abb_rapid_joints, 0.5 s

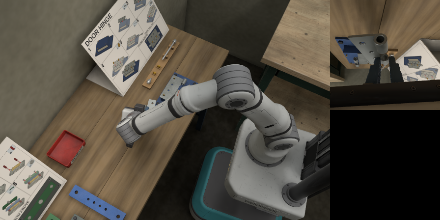R joints -24 31 105 -47 68 -46, 558 53 961, 9 -70 -71, 99 14 -1, 16. Torso joints 462. Camera 314 563 2069, 13 -43 -89, -94 -34 2
MoveAbsJ [-23.8,30.6,105.2,-47.0,68.4,-46.4], vmax, fine, tool0;
g_MoveTo 15.6;
Set_torso [462.0];

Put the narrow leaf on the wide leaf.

MoveAbsJ [-15.4,24.4,116.8,-46.5,66.4,-40.5], vmax, fine, tool0;
g_MoveTo 0.2;
